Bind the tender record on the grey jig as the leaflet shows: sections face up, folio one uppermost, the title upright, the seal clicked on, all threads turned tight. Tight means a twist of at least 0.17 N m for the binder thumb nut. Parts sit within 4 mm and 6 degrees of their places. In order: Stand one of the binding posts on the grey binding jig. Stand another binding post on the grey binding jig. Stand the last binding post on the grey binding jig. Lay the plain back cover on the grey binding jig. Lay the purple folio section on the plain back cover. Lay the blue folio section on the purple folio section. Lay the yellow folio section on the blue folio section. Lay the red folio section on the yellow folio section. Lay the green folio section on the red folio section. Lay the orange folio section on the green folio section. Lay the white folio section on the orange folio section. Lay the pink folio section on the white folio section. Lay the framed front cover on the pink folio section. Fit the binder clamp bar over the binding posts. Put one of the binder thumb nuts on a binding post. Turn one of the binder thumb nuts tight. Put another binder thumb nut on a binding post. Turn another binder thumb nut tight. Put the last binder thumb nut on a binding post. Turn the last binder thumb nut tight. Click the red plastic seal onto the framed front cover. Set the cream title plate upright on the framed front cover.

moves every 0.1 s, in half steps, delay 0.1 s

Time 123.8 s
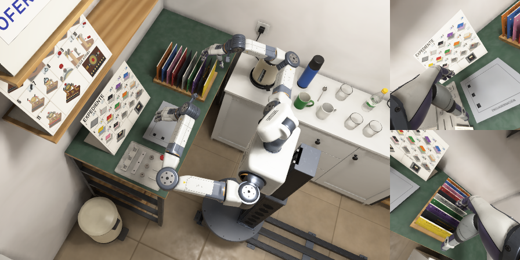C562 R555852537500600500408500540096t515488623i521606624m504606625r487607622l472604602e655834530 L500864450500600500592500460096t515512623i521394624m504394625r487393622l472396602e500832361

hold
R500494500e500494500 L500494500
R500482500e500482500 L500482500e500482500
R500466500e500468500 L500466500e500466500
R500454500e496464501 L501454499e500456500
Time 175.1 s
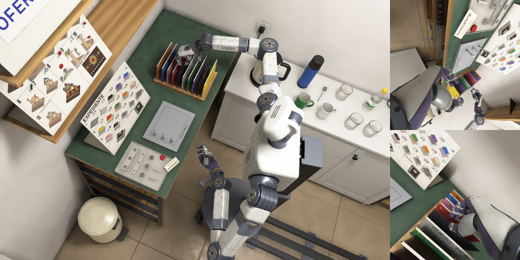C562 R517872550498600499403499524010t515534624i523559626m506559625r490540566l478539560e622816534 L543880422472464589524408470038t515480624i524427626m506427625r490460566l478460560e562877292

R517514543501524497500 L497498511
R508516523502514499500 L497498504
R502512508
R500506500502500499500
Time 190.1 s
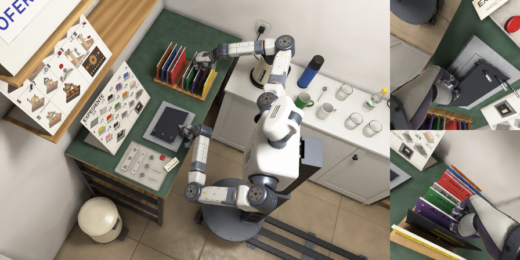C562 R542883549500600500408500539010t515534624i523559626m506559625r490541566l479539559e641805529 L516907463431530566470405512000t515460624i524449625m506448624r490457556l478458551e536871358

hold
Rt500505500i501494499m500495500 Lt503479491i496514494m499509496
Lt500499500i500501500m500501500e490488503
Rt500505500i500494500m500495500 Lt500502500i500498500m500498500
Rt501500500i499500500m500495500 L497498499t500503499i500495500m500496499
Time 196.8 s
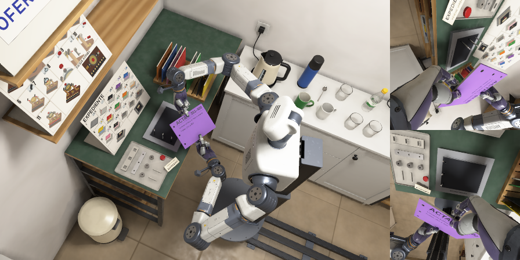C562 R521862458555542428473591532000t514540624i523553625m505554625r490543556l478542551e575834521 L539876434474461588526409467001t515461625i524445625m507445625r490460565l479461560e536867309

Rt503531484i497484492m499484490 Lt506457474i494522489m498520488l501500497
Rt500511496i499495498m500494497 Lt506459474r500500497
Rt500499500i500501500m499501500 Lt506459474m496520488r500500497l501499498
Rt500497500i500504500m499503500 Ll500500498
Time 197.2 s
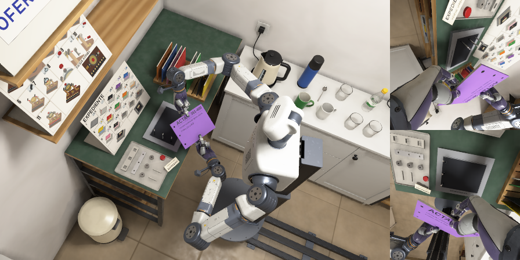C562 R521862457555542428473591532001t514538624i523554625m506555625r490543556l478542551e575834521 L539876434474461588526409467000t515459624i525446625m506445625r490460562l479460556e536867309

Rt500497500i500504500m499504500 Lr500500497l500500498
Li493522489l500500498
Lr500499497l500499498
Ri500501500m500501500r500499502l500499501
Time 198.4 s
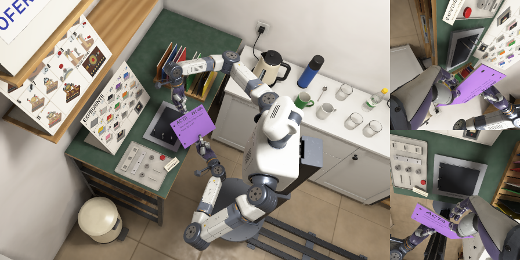C562 R517859465554545429470589534010t515535624i523559625m506559625r490541563l478540558e574831522 L539876434474461588526409467000t515459624i524446625m506446624r490457556l478458551e536867309

R479490603520488523500r500500502e519476515 L485508522494490489500
R479494616522486529500e527480517 L470516541488482482500
R479498621523486530500r500499501e533480519 L461522558482474476500
R480502622524484532500 L453524569479468470500
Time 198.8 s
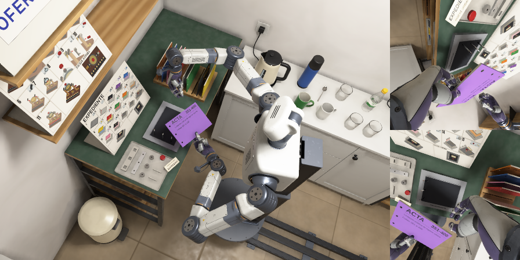C562 R511858492549567444449574543010t515535624i523559625m506559625r490541566l479540559e580824526 L533880442457473586517404478000t515459624i523446625m506446624r490457556l478458551e532868322

R482504621526484531500 L451526572478466469500
R481508620526484531500 L448526572478466469500
R480512618524486532500 L452526567478468469500
R481516620524486532500 L460526556483474473500
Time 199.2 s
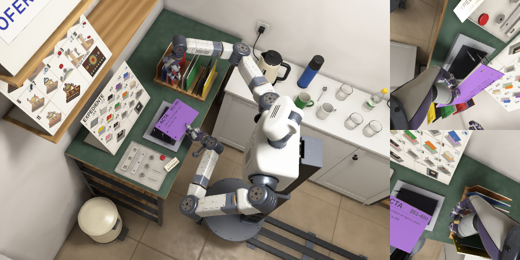C562 R507860516539584461431554547010t515535624i523559625m506559625r490540566l479540559e586822528 L522886455436495576500400494000t515459624i523446625m506446624r490457556l478458551e531869340

R481518620524484532500 L471526543487480480500
R483522619526484531500 L482522526492488489500
R483526619526486531500 L492514511
R483528612524486532500
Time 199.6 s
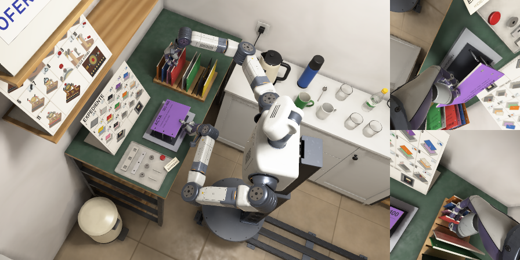C562 R501865546519597483414525545010t515535624i523559625m506559625r490540566l479540559e594823531 L516892463427511567487401502000t515459624i523446625m506446624r490457556l478458551e532868356

R482532610523486530500 L499502498500500500500
R486534587519488526500
R490536565515492519500
R493530538508496511500
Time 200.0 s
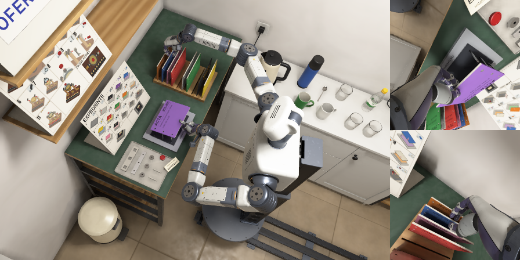C562 R498871565503600497408504540010t515535624i523559625m506559625r490540566l479540559e597825531 L516893463427511567487401502000t515459624i523446625m506446624r490457556l478458551e532868356

R496520514503498505500
hold
R500504500
hold
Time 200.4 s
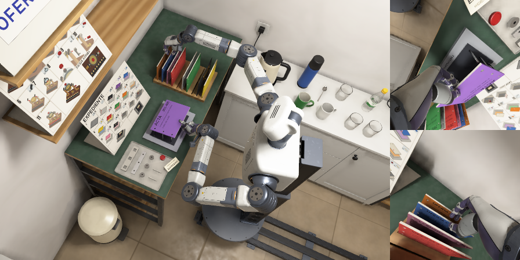C562 R497875568500600499408500538010t515535624i523559625m506559625r490540566l479540559e597827531 L516893463427511567487401502000t515459624i523446625m506446624r490457556l478458551e532868356

R500500500
hold
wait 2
R497504499 L502502499502500504500
R497508499503500501500 L499506498501500506500
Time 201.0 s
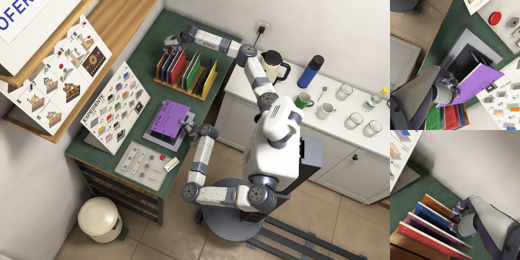C562 R497875568500600499408500538010t515535624i523559625m506559625r490540566l479540559e597827531 L516893463427511567487401502000t515459624i523446625m506446624r490457556l478458551e532868356

R497518499 L498510496500500509500
R497524499 L498510496500500509500
R497528499 L501512497499500507500
R498526501 L499516498
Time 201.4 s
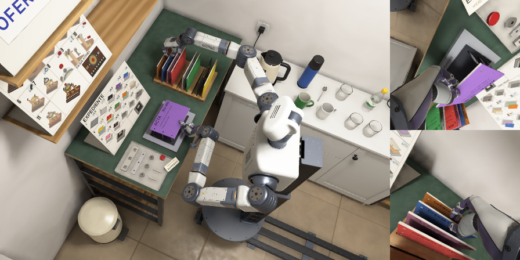C562 R496879568500600500408499538010t515535624i523559625m506559625r490540566l479540559e596828531 L516895463426506567493400501000t515459624i523446625m506446624r490457556l478458551e533869355

R500520500 L500518500
R500514500 L500520500
L500522500
R500502500 L500522500
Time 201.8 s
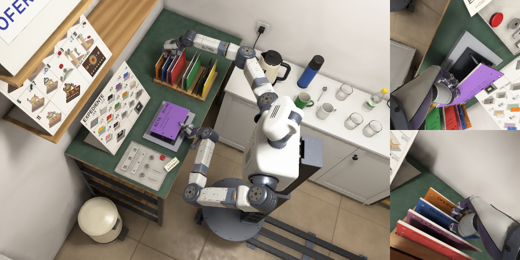C562 R496883568500600500408499538010t515535624i523559625m506559625r490540566l479540559e596830530 L516899463426506567494400502000t515459624i523446625m506446624r490457556l478458551e534870355

L500520500498500496500
L500520500498500492500
L498518501495500487500
L498518501490500482500
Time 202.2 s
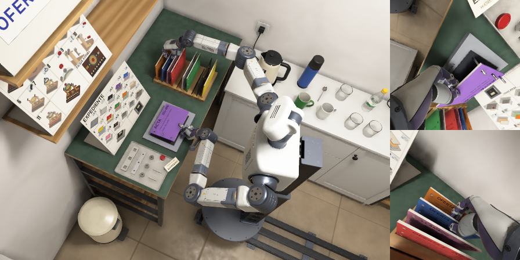C562 R496883568499600500408499538010t515535624i523559625m506559625r490540566l479540559e596830530 L515904463427510567490401503000t515459624i523446625m506446624r490457556l478458551e535871355

L498510501488500482500
L498506501486500483500
L498504501487502484500
L500502500490502490500
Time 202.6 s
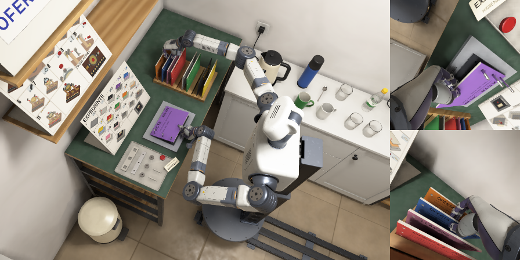C562 R496883568499600500408499538010t515535624i523559625m506559625r490540566l479540559e596830530 L515907463430527566475404513000t515459624i523446625m506446624r490457556l478458551e533869358

L500500500493500495500
hold
L500500500
hold
hold
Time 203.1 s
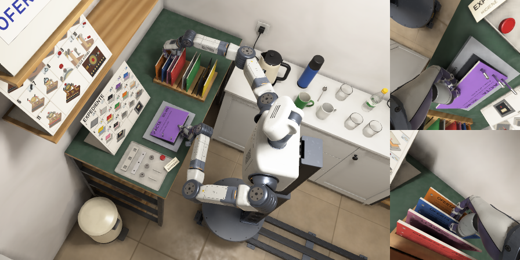C562 R496883568499600500408499538010t515535624i523559625m506559625r490540566l479540559e596830530 L515907463430531565473405516000t515459624i523446625m506446624r490457556l478458551e533868359

hold
Lt507460475i495523487
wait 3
Rt500504500i501496500m500496500 Lt503478491i498512495m499510495
Lt500501500i500501500m500501500
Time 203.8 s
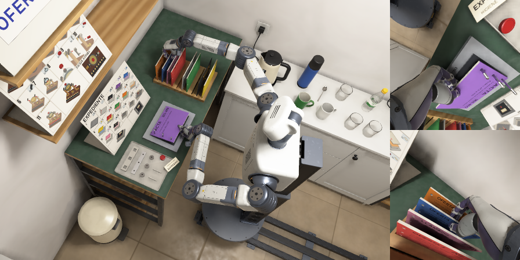C562 R496883568499600500408499538010t515535624i523559625m506559625r490540566l479540559e596830530 L515907463430531565473405516000t515459624i523446625m506446624r490457556l478458551e533868359

Rt500504500i500495500m500495500 L500498500t500502500i500498500m500498500
Rt500504500i500495500m500495500 Lt500504500i500496500m500496500
Rt500501500i499499500m500499500 Lt500510500i500490500m500489500r500501502l500501501
Rt502517494i498493497m500493496r500500499l500500499 Lt501519500i500482500m500479500r500504504l501503503
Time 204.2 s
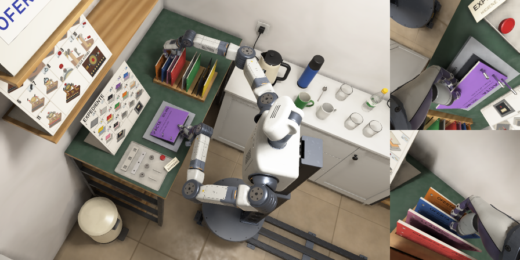C562 R496883568499600500408499538003t515537625i524554626m506554626r490540566l479540559e596830530 L515907463430531565473405516006t514463624i524442625m506443625r490457556l478458551e533868359

Rt505533483i496485492m499486491r500500497l500500497 Lt500515500i500486500m500477499r500501505l500501504
Rt507542474i495479489m498481487 Lm500478499r500501503l500501503
Rr500500497l501500497 Lt500502500m500479500r500499504l501501505
Ri495478489m497480488r500500497 Lm500480500
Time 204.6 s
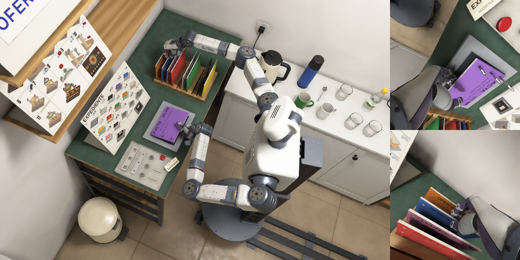C562 R496883568499600500408499538000t515540624i524554625m507554625r490540563l479540557e596830530 L514905463430531565473405516034t515479624i524427626m506433623r490459561l478460555e532867359

Rt506540475l501501498 Lm500480500r500499503l501500504
Rr500500497l500500498 Lm501481500r500500502l500500502
Lm501482501
Rm498479487r500501497l500500498 L503516496r500501501
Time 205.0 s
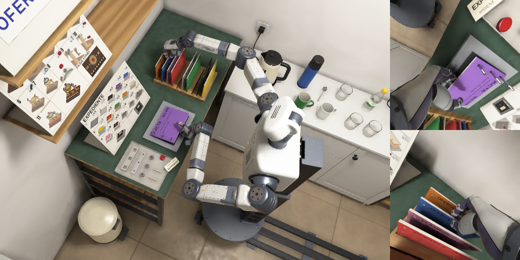C562 R496883568499600500408499538000t515540624i523554625m506554625r490540560l479540554e596830530 L515904463431532565472405516038t515480624i524426626m506427623r490459565l479461559e532867360

L503514494m501482501r500501501
R501498502 L507512492m501483501
R500486500r500501498l500501499 L517512489i500501500
R500470500 L526510486
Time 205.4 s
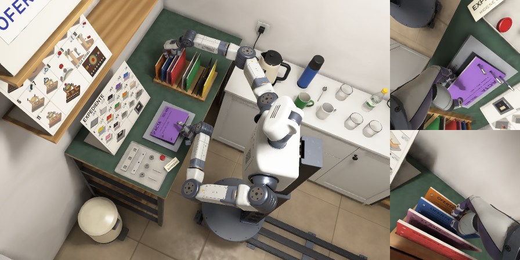C562 R496882568499600500408499538000t515540624i523554625m506554625r490541557l479540552e596830530 L516904463431531565472405516040t515480624i524426626m507424625r490460566l479461560e532867359

R500442500e503474505 L533506482m500486501
R500412500r499502499l500501499 L537500480m500487501
R499388498 L535486481m500489501
R501374497 L526466486501500502500m500501501
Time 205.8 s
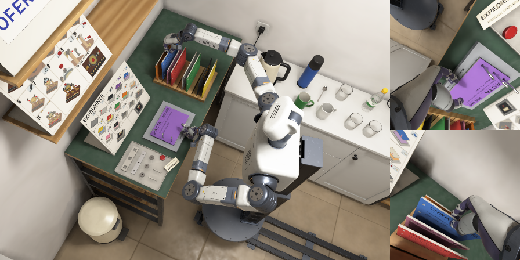C562 R496865568499600500408499538000t515541623i523554625m506554625r490543556l478542551e596824531 L523903459431531565473405517046t515480624i524427626m507411626r490460566l479461560e533869357

R501378486498502496500 L522446481505504504500m500513500
R504396466495504491500 L523438467510510510500m500514499
R510424435489506483500 L528440443519518522500
R517458406482510476500 L535450417527528533500e489504383
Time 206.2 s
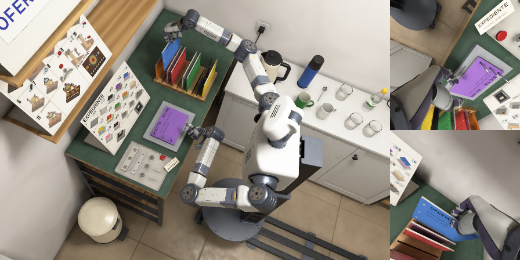C562 R497844563503600497409504540000t515541623i523554625m506554625r490543556l478542551e594819531 L528892454433524570479403513039t515480624i524427626m507424626r490460566l479461560e531867353

R522486386477514471500 L542464397535536540500e502504344
R524502373477516470500 L549476385540540544500
R523512371474516469500e481496494 L546484393539538542500
R524518373474516469500 L541490412534534538500
